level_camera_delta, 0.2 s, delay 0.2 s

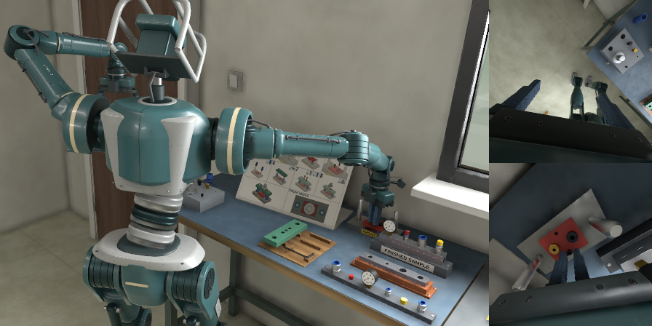R 481 742 1451, 0 100 -1, 46 -1 -89, 13. L -421 437 1606, 0 100 0, 98 0 -18, 110. Base. Camera 1597, 2 36 93, 100 -5 0

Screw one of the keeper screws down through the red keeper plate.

R502505502500470500500 L500500500 B500500500
